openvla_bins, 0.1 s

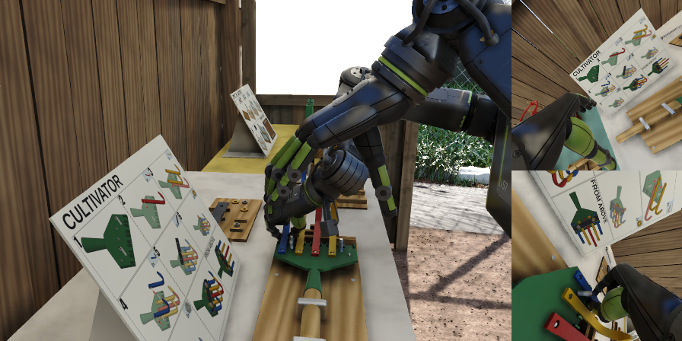R 58 133 974, 5 65 76, -99 -9 14, 2, tips 15 33 124, 16 56 125, 7 45 63, -10 43 56, -22 42 51. L 83 36 509, 1 96 28, 99 4 -16, 96, tips 15 12 123, 21 -106 124, 4 -106 125, -13 -107 122, -28 -104 102. Base. Camera 451, -1 -96 -28

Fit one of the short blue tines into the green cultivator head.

128 128 128 128 128 128 0 126 119 133 126 136 133 128 128 128 128 128 128 128 128 128 128 128 128 128 128 128 255 128 128 128 128 128 128 128 128 128 128 128 128 128 128 128 128 128 128
